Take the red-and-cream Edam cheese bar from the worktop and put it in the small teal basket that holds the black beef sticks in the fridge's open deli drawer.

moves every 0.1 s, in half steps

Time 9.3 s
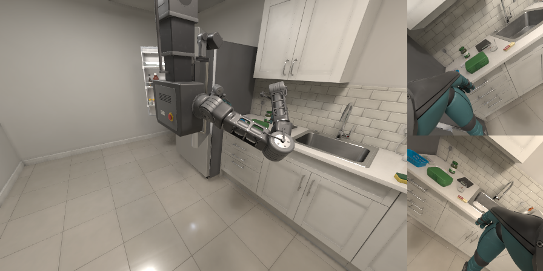C523 R614567473500600501579500561096t515488623i521606624m504606625r487607622e575569384 L550581574500600500422500438096t515512623i521394624m504394625r487393622e475603554

Rt500501500i500499500m500499500r500499500
R506506484500504500500t500512501i500488501m500488500r500488500 L490514493e483508508
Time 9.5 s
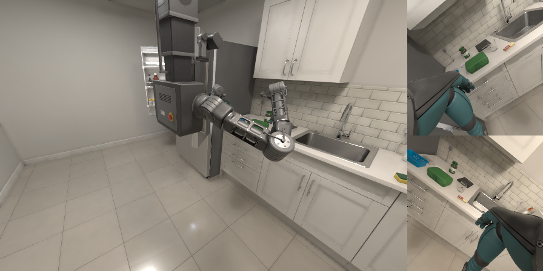C523 R614568473500600501579499561096t515489623i521604625m504606625r487606622e575569384 L550582574500600500421500438096t515512623i521394624m504394625r487393622e475603554

R515514459500508500500t500511501i500487501 L472536484498500503500e452518521
R520522437501514498500t500514501i500487501m500488500r500489500 L456558473497500505500e427524531
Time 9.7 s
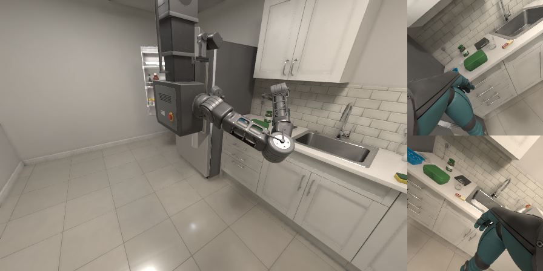C523 R616569467500600501581499558081t515499624i521593625m504595625r488596622e572568380 L546586572499600500422499438096t515512623i521394624m504394625r487393622e470605557

R525526426499516497500t500513500i500488500m500488500r500488500e454508446 L447568467497500505500e411524532
R527530420499518497500t500504500i500499500m500499500r500493500e452534463 L444574465494500506500e411530511
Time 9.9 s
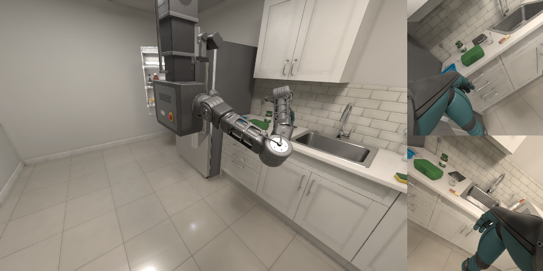C523 R619572459501600501585498553066t515507625i521586626m504589625r488589622e567568374 L540594568497600499422497438096t515512623i521394624m504394625r487393622e461608560

R529530416499518497500t501515500i500492500m500496500r500493500e451550477 L441576466494500506500
R531530413498518499500t500502500i500499500m500499500 L441578463494500506500
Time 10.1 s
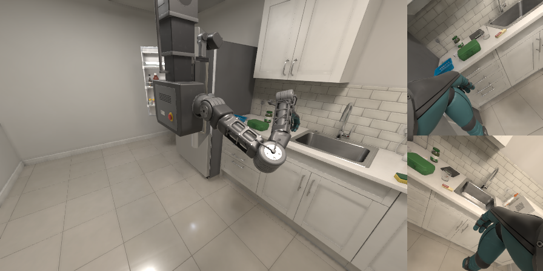C523 R622576450502600501588497547060t515512625i521585626m504589625r488586622e562574371 L533603564495600496422494438096t515512623i521394624m504394625r487393622e451612559

R531530413498520499500t500516499i500490500m500493500r500497500 L442578464496500507500
R530530415499520497500t499497500i500500499m500496500 L443578467496500507500
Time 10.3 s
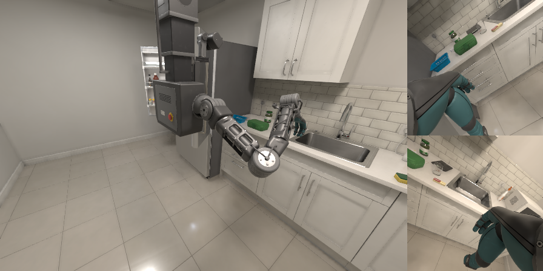C523 R626579440503600501592497540051t515517624i521581626m504585625r488584622e557580370 L527611560493600495422491438096t515512623i521394624m504394625r487393622e442615555

R529532416499518497500t500507499i500495499 L441578466496500507500
R530532415499518497500t500493500i500503500m500499500 L441578463497500505500
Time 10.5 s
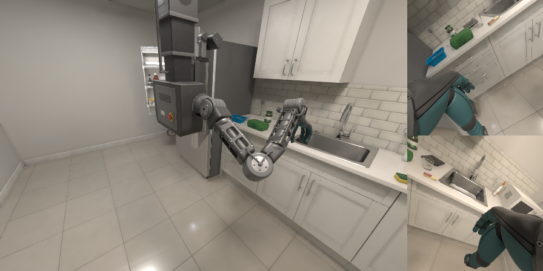C523 R629583431503600501594496534050t515517624i521580625m504584625r488584622e552584370 L520620556491599493422488438096t515512623i521394624m504394625r487393622e432617552

R532530416498520496500 L442578464497500505500
R530530415497520498500 L441578466494500506500
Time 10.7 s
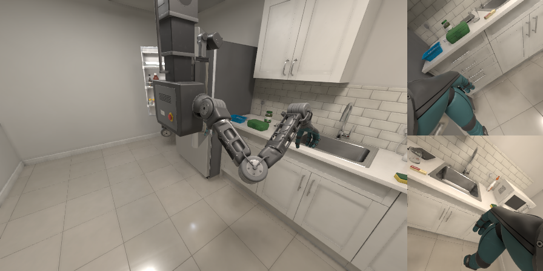C523 R633586422505600500596495527056t515512624i521583626m504584625r488584622e547588369 L514628552489599492422486439096t515512623i521394624m504394625r487393622e422618549

R530530415498518499500 L440578467494500506500
R532530416499518497500 L439578469497500505500
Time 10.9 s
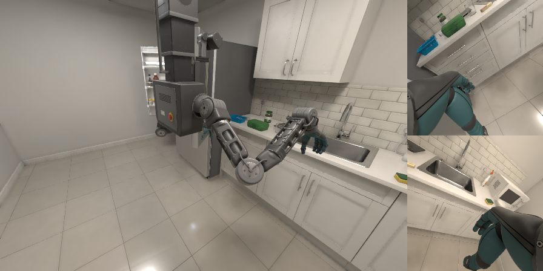C523 R636589412505600500598495520057t515511624i521583626m504584625r488584622e544590369 L507637548487599490422483439096t515512623i521394624m504394625r487393622e411616545

R530530415499520497500 L438578471497500505500
R529528416499520497500e480506494 L438578473496500507500
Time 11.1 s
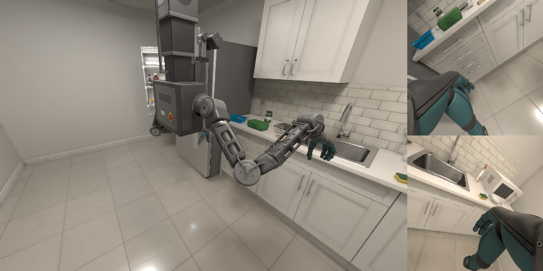C523 R638592405506600500599494514057t515511624i521583626m504584625r488584622e542592369 L502643546486598489423482439096t515512623i521394624m504394625r487393622e402614543

R531530417499518497500 L437578475496500507500
R532530416499518497500 L437578475496500507500
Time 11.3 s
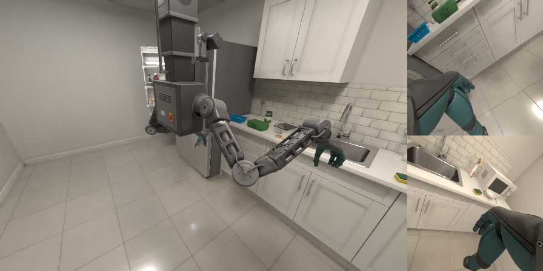C523 R643596393507600499600493506058t515511624i521583626m504584625r488584622e540592368 L493654542482598487423478440096t515512623i521394624m504394625r487393622e394610541

R530530415499520497500 L436578477495500504500e440462493
R530530415499520497500 L435580478495500504500e446462495
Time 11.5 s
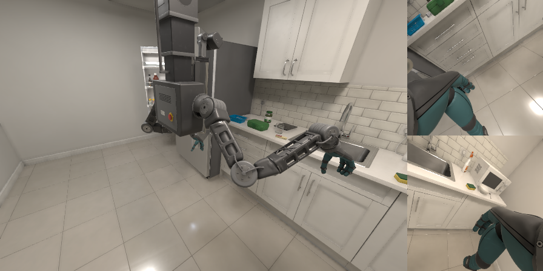C523 R646599384507600499600493498058t515511624i521583626m504584625r488584622e539593368 L486662540481597485423476441096t515512623i521394624m504394625r487393622e387606540

R529530416499518497500 L434578480497500505500e454466493
R530528415499518497500 L436578481496500507500e462470492
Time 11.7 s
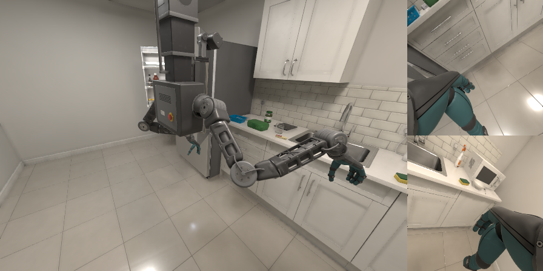C523 R649603375508600499599492492058t515511624i521583626m504584625r488584622e539593368 L479671537479596484424473441096t515512623i521394624m504394625r487393622e382602539

R532528416498520496500 L436578484496500507500e468472493
R532530416498520496500 L434578487497498505500
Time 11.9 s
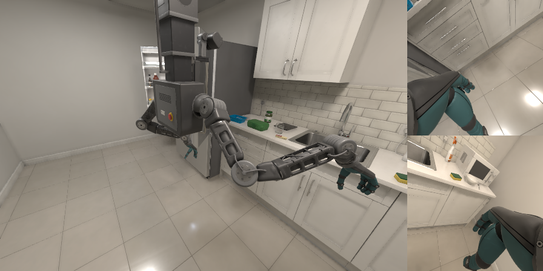C523 R653606365509600497598491484058t515511624i521583626m504584625r488584622e540592368 L472679536476595482425470441096t515512623i521394624m504394625r487393622e378599539

R529530416499518497500 L431578488497500505500
R529526421498516499500 L437572490497500505500
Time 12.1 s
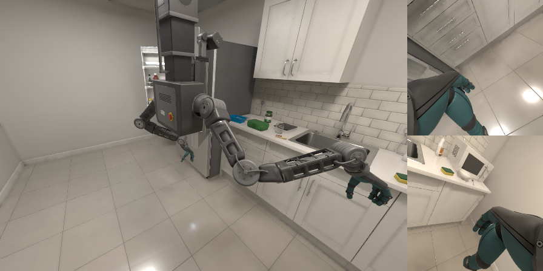C523 R656609356509600497597491478058t515511624i521583626m504584625r488584622e541591368 L464688534474595481425468442096t515512623i521394624m504394625r487393622e376597538

R527522431498516499500 L447562493497500505500
R519516453499512497500 L463544495
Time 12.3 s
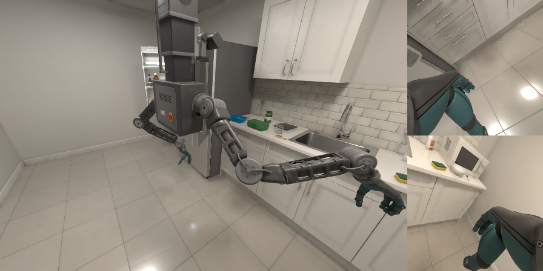C523 R659611349509600496596490472058t515511624i521583626m504584625r488584622e544589368 L459694533473594479426466442096t515512623i521394624m504394625r487393622e374596537

R506510480 L482520498499500502500
hold
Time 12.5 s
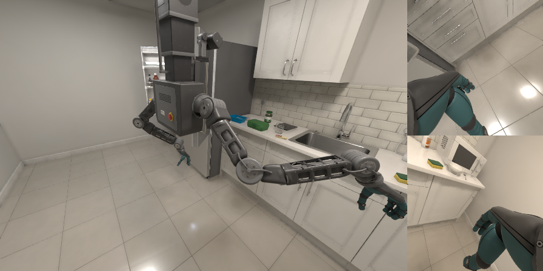C523 R659612348510599496595490471058t515511624i521583626m504584625r488584622e545589369 L457696533473594479426466442096t515512623i521394624m504394625r487393622e374596537

hold
hold
R500500500
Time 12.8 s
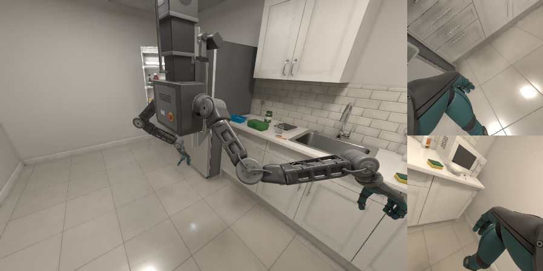C523 R659612348510599496595490471058t515511624i521583626m504584625r488584622e544589369 L458695533473594479426466442096t515512623i521394624m504394625r487393622e374596537

hold
B500499505
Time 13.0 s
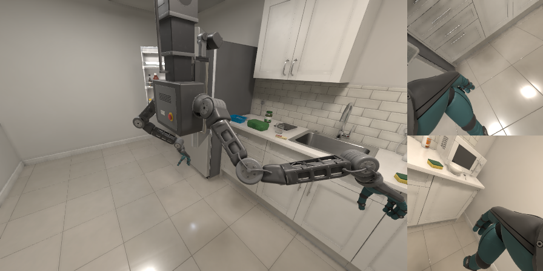C523 R659612348510599496595490471058t515511624i521583626m504584625r488584622e544589369 L458695533473594479426466442096t515512623i521394624m504394625r487393622e374596537

L500500500 B500498513
B500496522
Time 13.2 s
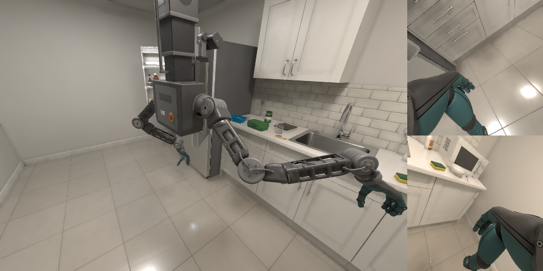C523 R662612352510599496596490474058t515511624i521583626m504584625r488584622e546589370 L456695533473594478427466440096t515512623i521394624m504394625r487393622e373596535

B500494531
B499492540
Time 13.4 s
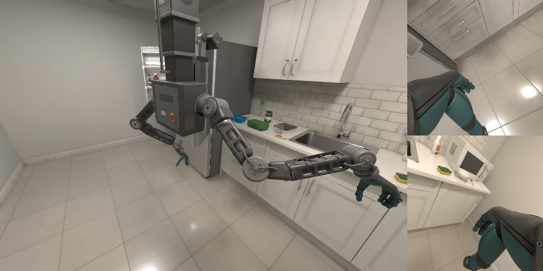C523 R667612359510599497597490477058t515511624i521583626m504584625r488584622e551589372 L454695532474594478430466438096t515512623i521394624m504394625r487393622e371596530

B499491548
B499489555
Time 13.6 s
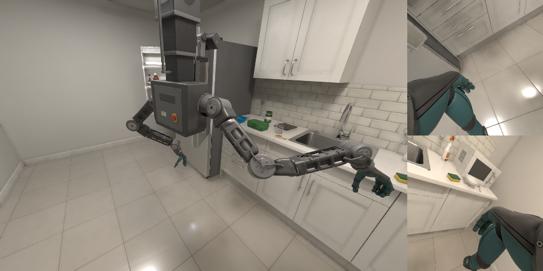C523 R677612376510599497599490486058t515511624i521583626m504584625r488584622e559589377 L450695528476594475436466432096t515512623i521394624m504394625r487393622e368596521

B498488561
B497487567
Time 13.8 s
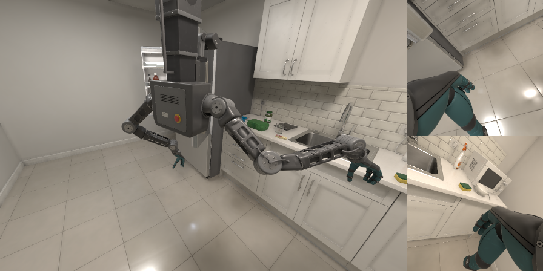C523 R687612394510599498599490496058t515511624i521583626m504584625r488584622e568589384 L446695524479594473443466426096t515512623i521394624m504394625r487393622e365596510

B496486572
B496485576
